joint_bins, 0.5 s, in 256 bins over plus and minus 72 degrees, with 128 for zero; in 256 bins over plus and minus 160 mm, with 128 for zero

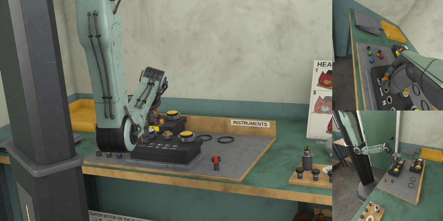R joints -42 -4 111 21 -76 -35, 344 358 104, 0 0 -100, 22 98 0, 5, tips 20 38 148, 22 72 151, 8 54 76, -13 52 68. Torso joints 815. Base. Camera -476 -1279 747, 47 83 -29, 85 -51 -9

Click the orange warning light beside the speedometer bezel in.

128 128 130 128 126 129 3 127 130 128 128 125 128 127 127 139 128 125 138 128 128 128 128
